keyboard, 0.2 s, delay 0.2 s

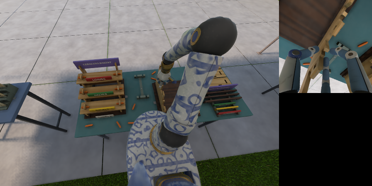R 169 662 459, 1 100 -2, -99 1 -16, 29, tips 0 -27 146, 16 12 145, -17 11 144. Base. Head -7 60. Camera 849, 0 87 50, 100 0 0

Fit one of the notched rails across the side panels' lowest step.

> r12 s1 e3 z31 thumb 0 1 0 middle -1 1 0
